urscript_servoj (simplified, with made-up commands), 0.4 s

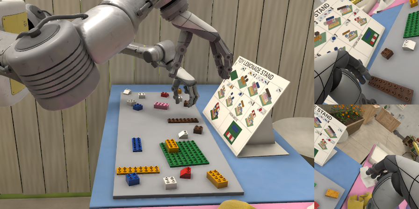R joints 68 68 -34 106 -111 93 -134, 611 -249 350, 0 0 -100, 100 0 0, 104, tips 9 -10 133, 25 112 135, 7 113 135, -11 113 131. L joints 45 63 -51 106 65 -51 14, 674 279 87, 0 0 -100, -80 60 0, 41, tips 14 -22 134, 25 -80 135, 7 -79 135, -11 -43 72. Torso joints 695. Base. Camera 447 -998 538, 8 94 -34, 100 -8 2
right: servoj([1.1828, 1.1828, -0.5936, 1.8480, -1.9350, 1.6149, -2.3375])
right: rq_move(0)
right: set_thumb([0.009, -0.010, 0.133])
right: set_index([0.025, 0.112, 0.135])
right: set_middle([0.007, 0.113, 0.135])
right: set_ring([-0.011, 0.113, 0.131])
left: servoj([0.7863, 1.0994, -0.8977, 1.8454, 1.1388, -0.8894, 0.2457])
left: rq_move(154)
left: set_thumb([0.014, -0.022, 0.134])
left: set_index([0.025, -0.080, 0.135])
left: set_middle([0.007, -0.079, 0.135])
left: set_ring([-0.011, -0.043, 0.072])
set_torso([0.695])
set_base([0.000, 0.000, 0.0000])

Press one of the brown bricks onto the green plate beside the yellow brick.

left: servoj([0.7289, 1.1456, -0.8437, 1.6744, 1.0913, -0.8552, 0.3555])
left: rq_move(153)
left: set_ring([-0.011, -0.044, 0.071])
set_base([0.000, 0.000, 0.0002])
